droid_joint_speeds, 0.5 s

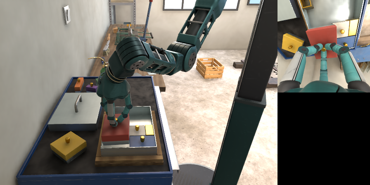R joints -77 42 73 -42 -107 -108, 265 480 1082, 0 0 -100, -98 20 0, 8, tips 0 -12 153, 11 6 152, -11 6 153. Torso joints 832. Base. Camera -39 927 1485, 39 -78 -49, -89 -45 0

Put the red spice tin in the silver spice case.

[-0.02, -0.07, 0.11, -0.05, 0.03, 0.00, 1.00, 0.000, 0.000, 0.000, 0.000, 0.000, 0.000, -0.001, -0.002, -0.001, 0.000, 0.000, 0.000, 0.000]
